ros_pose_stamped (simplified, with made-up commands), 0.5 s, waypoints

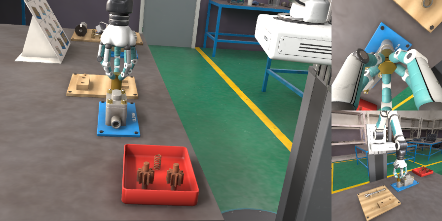R 580 59 115, 0 0 -100, -99 11 0, 26, tips 0 -19 146, 19 -6 146, 13 18 146, -13 18 146, -19 -6 145. Camera 346 1198 441, 6 -94 -35, -99 -10 9
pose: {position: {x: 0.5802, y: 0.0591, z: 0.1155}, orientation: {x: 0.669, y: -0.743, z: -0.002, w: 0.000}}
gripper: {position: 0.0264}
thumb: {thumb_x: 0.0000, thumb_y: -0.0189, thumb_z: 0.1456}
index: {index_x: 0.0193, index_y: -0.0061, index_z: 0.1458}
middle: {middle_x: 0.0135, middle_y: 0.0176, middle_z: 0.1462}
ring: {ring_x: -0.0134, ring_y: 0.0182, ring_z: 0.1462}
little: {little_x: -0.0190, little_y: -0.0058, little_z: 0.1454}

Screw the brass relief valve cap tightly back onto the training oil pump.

pose: {position: {x: 0.5800, y: 0.0589, z: 0.1045}, orientation: {x: 0.634, y: -0.774, z: -0.001, w: 0.001}}
gripper: {position: 0.0122}
thumb: {thumb_x: 0.0000, thumb_y: 0.0030, thumb_z: 0.1316}
index: {index_x: -0.0117, index_y: 0.0052, index_z: 0.1229}
middle: {middle_x: -0.0105, middle_y: -0.0080, middle_z: 0.1217}
ring: {ring_x: 0.0100, ring_y: -0.0075, ring_z: 0.1226}
little: {little_x: 0.0100, little_y: 0.0036, little_z: 0.1239}
